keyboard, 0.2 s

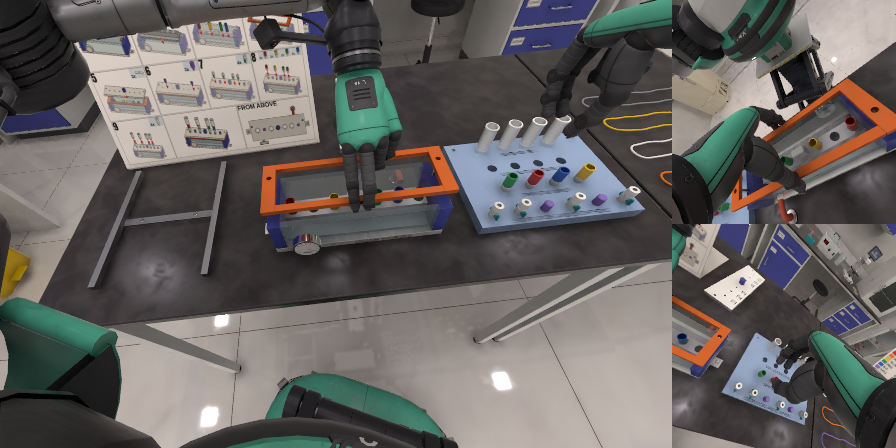R 263 217 292, 1 100 -1, -4 1 100, 23, tips 15 28 124, 23 66 125, 6 66 125, -10 40 66, -21 40 60. L 13 303 288, 4 100 -4, -11 5 99, 91, tips 15 8 124, 24 -97 126, 6 -98 126, -10 -43 56, -22 -42 51. Base. Head 17 46. Camera 1231, -5 83 56, 100 5 0

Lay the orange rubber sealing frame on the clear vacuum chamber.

L> f4 x15
